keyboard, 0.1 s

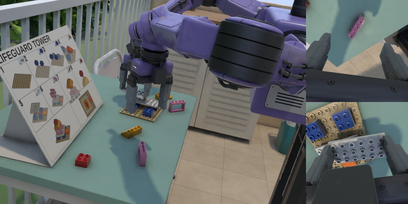R -4 442 1097, 0 100 0, -89 0 45, 89. L 35 353 776, 0 100 0, 87 0 49, 86. Base. Camera 515, 6 40 91, 99 -14 0

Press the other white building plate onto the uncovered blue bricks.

R> d7 f3 s12 q1 x10
